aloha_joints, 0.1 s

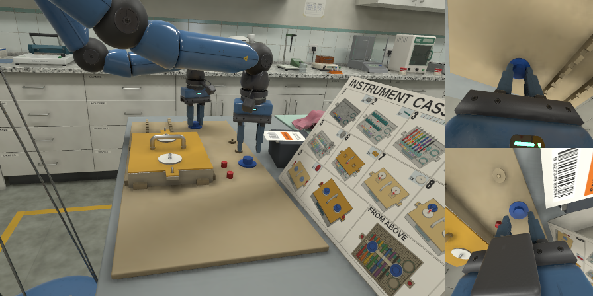R joints -18 45 39 0 -84 -57, 648 -35 64, 0 0 -100, 96 -26 1, 38. L joints 9 20 77 0 -96 96, 552 289 33, 0 0 -100, -97 -26 0, 26. Torso joints 782. Base. Camera 395 -731 355, 23 90 -38, 97 -23 6
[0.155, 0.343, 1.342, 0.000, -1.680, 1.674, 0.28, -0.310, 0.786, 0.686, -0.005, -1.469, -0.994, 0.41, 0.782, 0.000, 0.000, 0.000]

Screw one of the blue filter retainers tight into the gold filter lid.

[0.153, 0.342, 1.368, 0.000, -1.705, 1.685, 0.00, -0.310, 0.784, 0.690, -0.005, -1.470, -0.995, 0.41, 0.782, 0.000, 0.000, 0.000]
